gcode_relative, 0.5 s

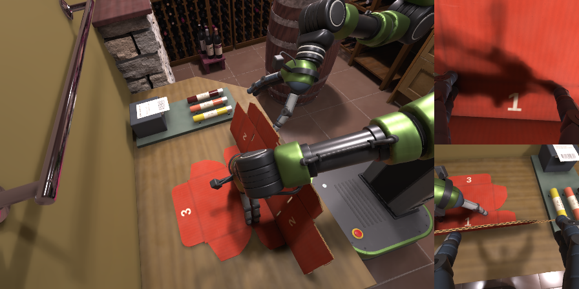R 556 -121 1003, 67 -8 -74, -3 -100 8, 126, tips 0 -73 146, 12 74 147, -12 74 147. L 673 16 837, 6 1 -100, 0 -100 -1, 126, tips 0 75 145, 12 -74 147, -12 -75 146. Base. Camera 750 266 1410, -8 -61 -78, -95 28 -12

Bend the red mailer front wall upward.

T1 G91 G1 X-60.7 Y2.0 Z-49.5 A-12.1 B3.3 C13.9 S126.1
T1 M100 (thumb) 0.0 -1.5 -0.2
T2 G91 G1 X0.0 Y0.0 Z0.0 A0.0 B0.0 C0.0 S118.3
